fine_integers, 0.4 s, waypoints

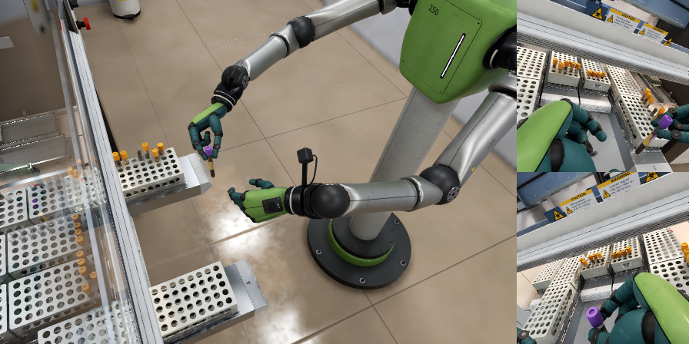R 781 6 1019, 16 85 -51, 98 -18 0, 1, tips 16 35 124, 16 58 126, 6 44 68, -10 41 61, -22 40 55. L 742 129 1013, 5 -84 -54, -100 -7 2, 23, tips 15 -20 124, 15 -73 125, 6 -43 74, -10 -40 66, -22 -39 60. Camera 959 593 1688, -31 -56 -77, -90 42 5
78097,606,101858,-17552,-14575,-10032,70,1631,3545,12405,1607,5800,12592,636,4429,6831,-1031,4101,6051,-2159,3998,5484,74196,12856,101309,16804,-15509,8995,2296,1502,-2022,12422,1522,-7293,12537,619,-4344,7446,-978,-4014,6604,-2155,-3931,5960

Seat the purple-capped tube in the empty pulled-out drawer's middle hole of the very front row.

76344,2650,101963,-15701,-15792,-9204,0,1695,4030,12263,1613,5374,12435,630,4419,6851,-1050,4124,6027,-2117,3994,5478,76097,7367,100150,16111,-16216,8922,2271,1481,-1994,12440,1502,-7311,12538,613,-4347,7400,-983,-4021,6588,-2050,-3938,5965
